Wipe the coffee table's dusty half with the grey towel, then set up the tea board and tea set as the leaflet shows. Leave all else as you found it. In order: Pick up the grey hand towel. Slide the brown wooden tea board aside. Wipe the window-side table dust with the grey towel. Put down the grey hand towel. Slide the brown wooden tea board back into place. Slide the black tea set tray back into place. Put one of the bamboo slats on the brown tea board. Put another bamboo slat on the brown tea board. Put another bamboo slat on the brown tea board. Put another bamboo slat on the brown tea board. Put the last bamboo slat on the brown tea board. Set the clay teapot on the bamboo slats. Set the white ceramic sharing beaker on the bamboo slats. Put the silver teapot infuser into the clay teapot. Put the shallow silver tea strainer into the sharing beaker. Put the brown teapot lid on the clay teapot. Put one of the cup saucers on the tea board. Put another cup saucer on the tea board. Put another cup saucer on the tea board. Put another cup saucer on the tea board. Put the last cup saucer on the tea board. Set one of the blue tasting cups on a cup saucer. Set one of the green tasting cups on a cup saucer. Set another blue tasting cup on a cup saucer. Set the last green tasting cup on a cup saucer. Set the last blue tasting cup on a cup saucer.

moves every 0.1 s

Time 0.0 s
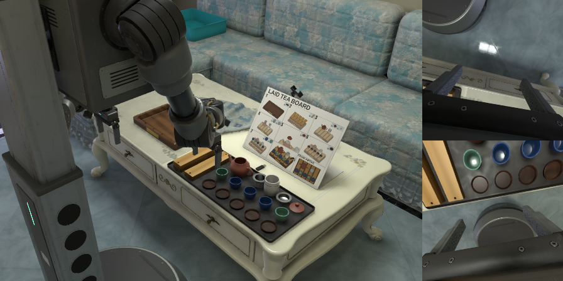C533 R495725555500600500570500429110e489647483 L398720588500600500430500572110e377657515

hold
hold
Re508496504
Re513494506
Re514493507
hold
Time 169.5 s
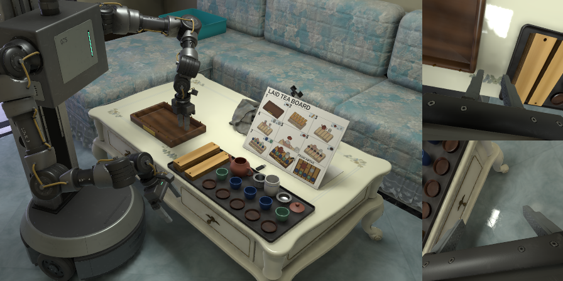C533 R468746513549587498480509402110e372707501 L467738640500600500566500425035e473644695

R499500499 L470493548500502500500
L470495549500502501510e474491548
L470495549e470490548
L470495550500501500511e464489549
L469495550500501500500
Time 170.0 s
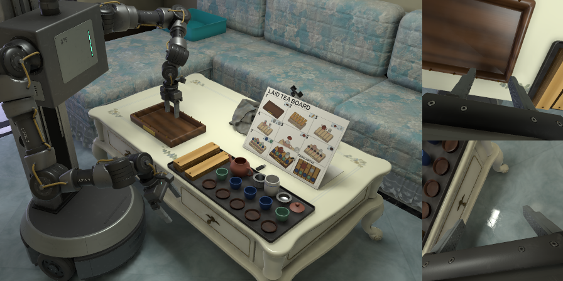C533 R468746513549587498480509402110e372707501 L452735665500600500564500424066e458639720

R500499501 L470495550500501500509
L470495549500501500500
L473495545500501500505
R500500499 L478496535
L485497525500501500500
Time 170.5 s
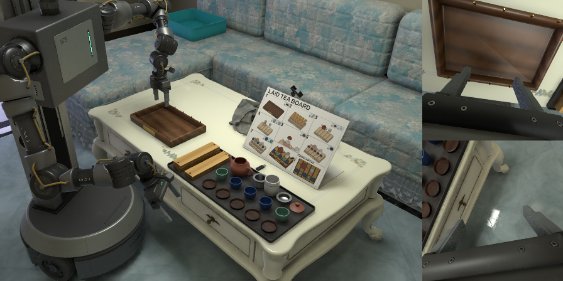C533 R468745513550587498480509402110e372707501 L438733688500600500563500422080e433632741

L492499513
hold
hold
R500500501 L500500500
hold
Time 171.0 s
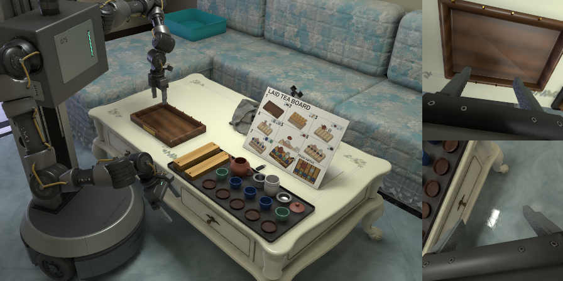C533 R468746513549587498480509402110e372707501 L436732691500600500562500422080e429630744

R500500500 B500500497
B500500487
B500500472
R499500498 L501499499 B500500457
L501499498 B500500444
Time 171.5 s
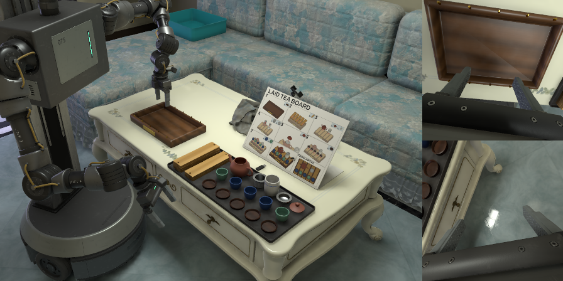C533 R461746504549587495473509404110e365707500 L442732685500600499557500418080e439630738

R499500499 B500500434
R499500500500501500500 B500500428
B500500426
L500500500 B501500426
B501500429
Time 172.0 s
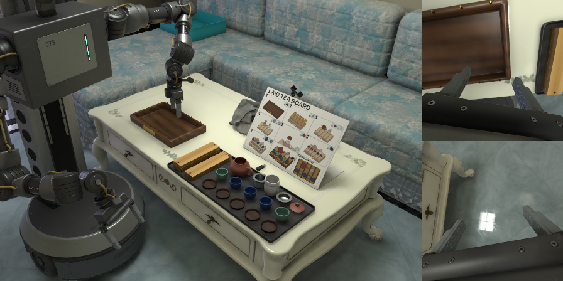C533 R432745479546587482449509414110e338707500 L460732658500600499534500406080e470630710

B500500437
R500500500 B500500447
B501500459
B501500474
R501500500 L500500501 B501500489
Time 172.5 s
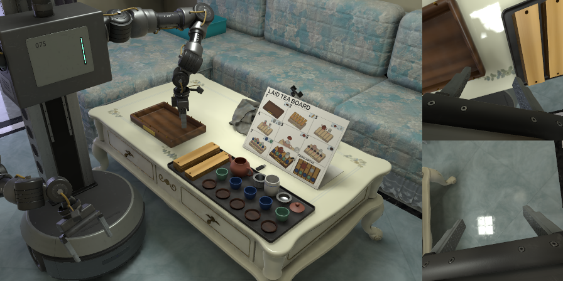C533 R409746466542587474435509425110e320707503 L468732638500600500517500401080e488630687

R502500501500499500500 B505500498
B513500501
B522500500
B532500498
B541500497
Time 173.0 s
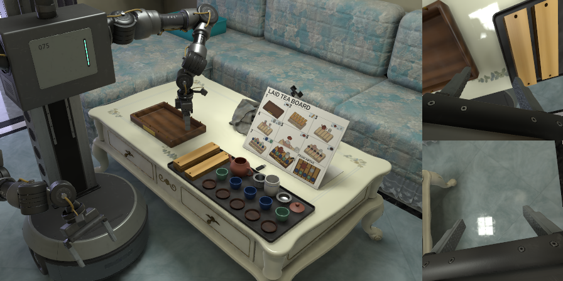C533 R414746462543587475436509424110e326707497 L472732634500600499517500401080e493630682

B549500497
B555500497
B561500498
B565500498
B569500499
